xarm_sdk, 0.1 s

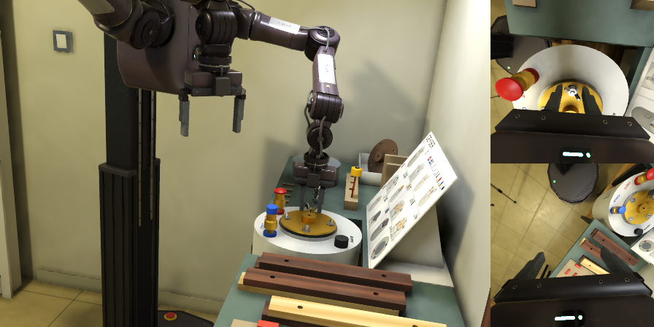R 323 -281 1158, 0 -1 -100, 58 82 -1, 110. L 448 85 878, 0 0 -100, 97 24 0, 38. Base. Camera 833 -1193 1430, -40 86 -31, 90 44 6
right.set_servo_cartesian([323.3, -280.9, 1157.5, -179.7, 0.2, 144.7])
right.set_gripper_position(850)
left.set_servo_cartesian([448.5, 85.3, 877.8, 180.0, -0.2, 104.1])
left.set_gripper_position(292)
base.move(0.0, 0.0, 0.0)

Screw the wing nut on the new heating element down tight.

right.set_servo_cartesian([323.1, -280.6, 1157.6, -179.7, 0.3, 144.7])
left.set_servo_cartesian([448.6, 85.6, 878.0, 180.0, -0.1, 104.1])
left.set_gripper_position(0)
base.move(0.1, 0.0, 0.0)
